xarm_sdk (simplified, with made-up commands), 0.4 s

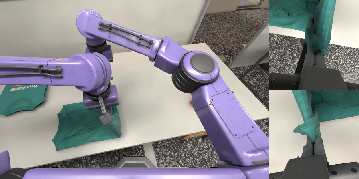R 501 135 1072, 0 0 -100, -19 98 0, 8. L 310 99 1062, 0 0 -100, 19 -98 0, 6. Base. Head 0 54. Camera 123 0 1461, 58 0 -81, 0 -100 0
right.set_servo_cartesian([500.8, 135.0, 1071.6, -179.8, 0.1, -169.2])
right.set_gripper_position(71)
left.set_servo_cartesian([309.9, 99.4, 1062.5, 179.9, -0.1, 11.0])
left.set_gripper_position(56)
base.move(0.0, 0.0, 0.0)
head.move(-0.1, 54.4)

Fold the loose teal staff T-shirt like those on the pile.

right.set_servo_cartesian([504.6, 121.8, 1071.2, -179.8, 0.1, -170.6])
right.set_gripper_position(55)
left.set_servo_cartesian([311.9, 91.6, 1062.3, 179.9, -0.1, 9.4])
left.set_gripper_position(57)
base.move(0.0, 0.0, 1.6)
head.move(-0.2, 54.4)
